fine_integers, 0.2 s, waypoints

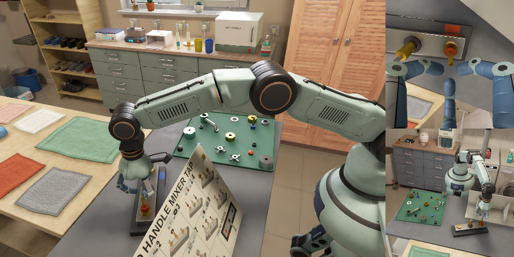R 613 279 148, 1 2 -100, -2 100 2, 20, tips 0 -18 132, 16 9 133, -16 9 133. Base. Camera 263 685 738, 32 -75 -59, -93 -36 -5
61331,27938,14780,-317,31296,246,2026,0,-1805,13213,1551,926,13266,-1578,923,13282,0,0,0

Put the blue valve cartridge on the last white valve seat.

58367,13275,17247,2910,31223,189,2037,0,-1770,13164,1619,939,13174,-1597,916,13278,17,42,1
